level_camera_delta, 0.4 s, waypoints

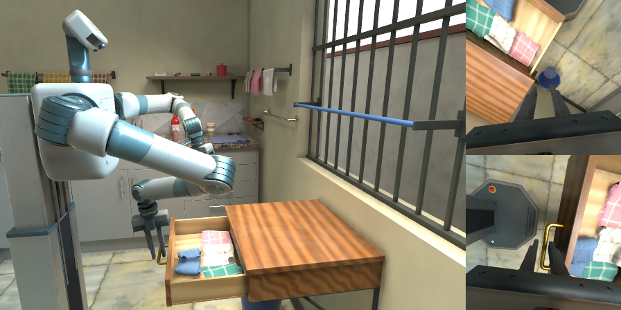R -287 624 1018, 13 99 2, 98 -13 15, 26. L -113 424 1326, 26 96 4, -75 18 64, 34. Base. Camera 1372, 0 23 97, 100 1 0

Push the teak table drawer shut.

R502510500500500500500 L494497511499492499500 B500500500
